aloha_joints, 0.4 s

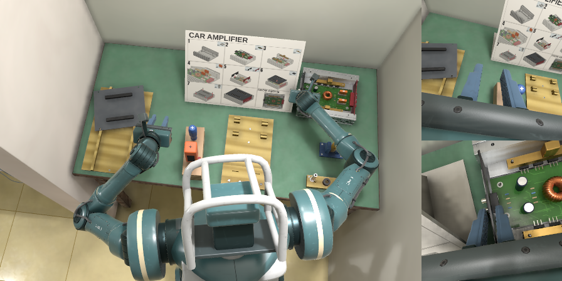R joints 49 47 -65 72 -143 52 54, 611 -384 39, 54 -18 -82, -31 -95 0, 14. L joints 29 39 -26 139 -152 88 36, 462 163 293, 78 -22 -58, -27 -96 1, 30. Torso joints 466. Base. Camera -103 48 1539, 35 -3 -93, -13 -99 -2
[0.505, 0.673, -0.459, 2.427, -2.650, 1.542, 0.632, 0.27, 0.852, 0.814, -1.139, 1.265, -2.491, 0.900, 0.946, 0.13, 0.466, 0.000, 0.000, 0.000]

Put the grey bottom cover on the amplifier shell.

[0.505, 0.673, -0.460, 2.427, -2.650, 1.541, 0.632, 0.27, 0.862, 0.828, -1.132, 1.296, -2.483, 0.926, 0.944, 0.13, 0.466, 0.000, 0.000, 0.000]
